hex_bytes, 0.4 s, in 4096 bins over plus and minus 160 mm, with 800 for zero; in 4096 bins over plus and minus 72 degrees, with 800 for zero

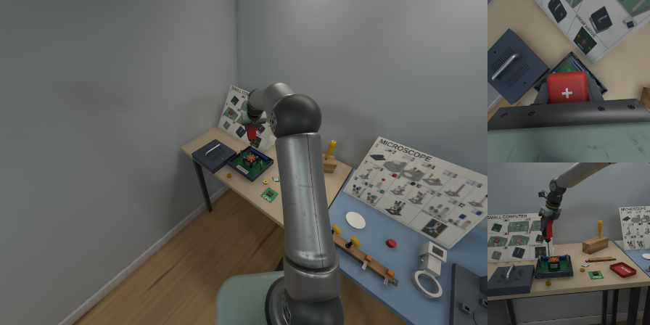R 39 514 742, -6 90 43, 99 0 15, 42. Head -5 46. Camera 740, 0 72 70, 100 0 0

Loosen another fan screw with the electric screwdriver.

7CD800872800800800B60800800
